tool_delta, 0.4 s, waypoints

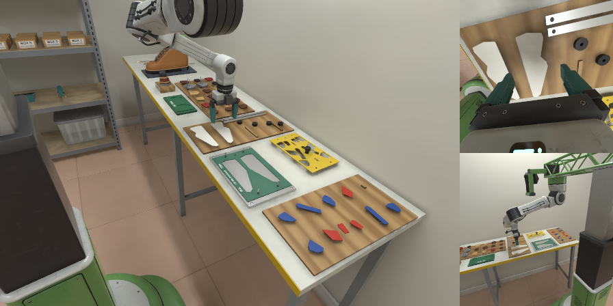R -2 521 1028, 0 100 0, 88 0 48, 94. Base. Camera 1450, 3 57 82, 100 -5 0

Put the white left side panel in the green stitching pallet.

R503498550501500499480 B500500500
